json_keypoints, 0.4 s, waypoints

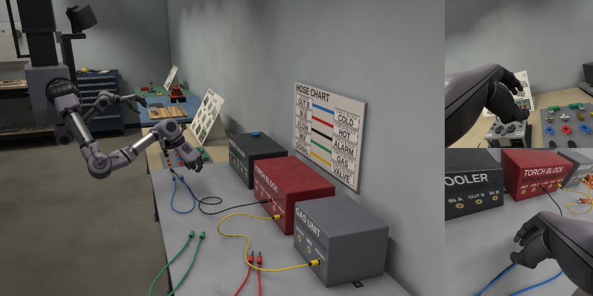R 514 -463 121, 22 35 -91, 45 -86 -23, 22, tips 15 28 124, 22 66 126, 5 65 125, -11 40 66, -27 38 59. L 492 260 259, 58 -35 -73, -81 -12 -58, 41, tips 15 -19 124, 23 -75 125, 5 -74 125, -13 -75 122, -34 -75 109. Base. Camera -71 -1889 726, 43 84 -32, 88 -46 -3
{"right": {"points": [487.7, -505.1, 230.4, 504.0, -444.6, 125.9, 523.2, -481.1, 116.3], "thumb": [14.5, 28.1, 124.3], "index": [22.1, 65.5, 125.6], "middle": [5.0, 65.3, 125.0], "ring": [-11.3, 40.0, 66.0], "little": [-27.0, 37.6, 59.5]}, "left": {"points": [422.0, 302.0, 347.6, 467.3, 256.5, 241.8, 516.1, 263.6, 277.0], "thumb": [14.8, -19.0, 124.3], "index": [23.0, -74.7, 125.3], "middle": [5.0, -74.4, 125.4], "ring": [-13.3, -74.7, 121.8], "little": [-34.0, -75.2, 109.2]}, "base": [0.0, 0.0, 0.000]}

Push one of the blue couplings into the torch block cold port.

{"right": {"points": [494.8, -452.0, 231.3, 493.3, -404.8, 119.0, 525.8, -430.3, 115.5], "thumb": [14.6, 28.9, 124.5], "index": [21.8, 66.3, 125.6], "middle": [5.0, 64.8, 125.0], "ring": [-11.5, 40.1, 65.2], "little": [-27.4, 37.6, 59.0]}, "left": {"points": [422.0, 302.1, 347.6, 467.3, 256.6, 241.7, 516.3, 263.7, 277.1], "thumb": [15.5, -19.1, 124.0], "index": [23.2, -74.1, 125.8], "middle": [5.0, -74.8, 125.9], "ring": [-13.6, -74.5, 121.8], "little": [-34.3, -74.9, 109.2]}, "base": [0.0, -0.1, 0.000]}
